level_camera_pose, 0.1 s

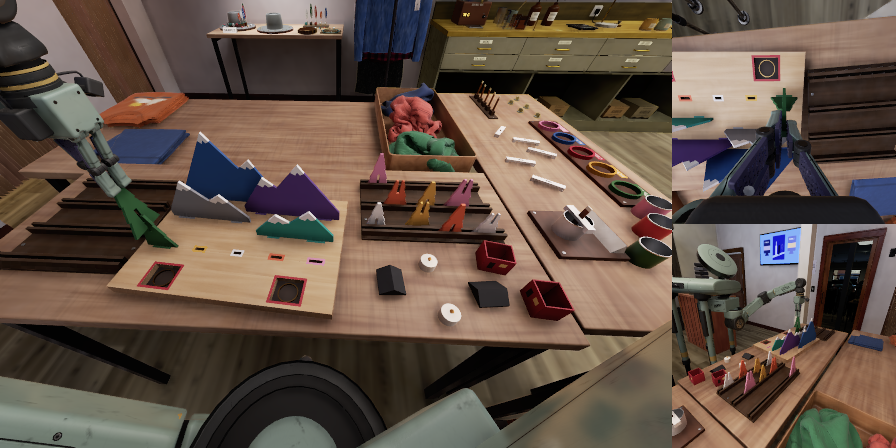R -388 256 339, 0 100 0, -99 0 13, 5. Base. Camera 1308, 0 73 68, 100 0 0
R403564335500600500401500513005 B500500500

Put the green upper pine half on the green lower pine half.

R403571335500600500401500513000
